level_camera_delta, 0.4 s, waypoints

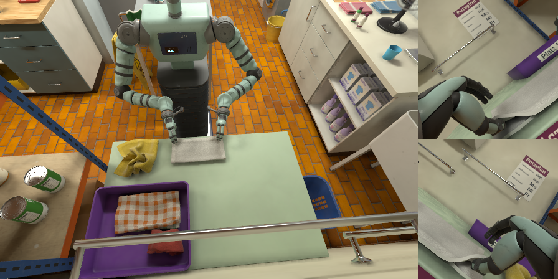R -159 827 480, 26 71 -66, 6 -69 -72, 43, tips 12 12 105, 18 67 105, 3 67 105. L 53 829 499, -16 71 -69, -5 69 72, 42, tips 13 -12 104, 18 -66 105, 3 -67 105. Base. Camera 1716, 1 86 50, 100 -1 0

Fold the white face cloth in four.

R498488515500500500515t500490500i500509500m500510500 L498488515500500500514t500510500i500491500m500491500 B500500500
